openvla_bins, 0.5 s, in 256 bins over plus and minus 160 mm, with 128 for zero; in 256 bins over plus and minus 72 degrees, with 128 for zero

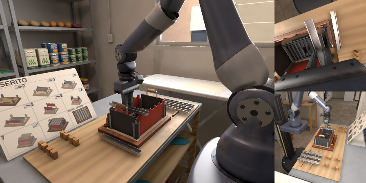R -41 66 710, 1 95 31, -59 26 -77, 22. Base. Camera 427, -1 -95 -31

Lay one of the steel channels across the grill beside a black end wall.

128 136 131 128 128 128 1 128 128 128
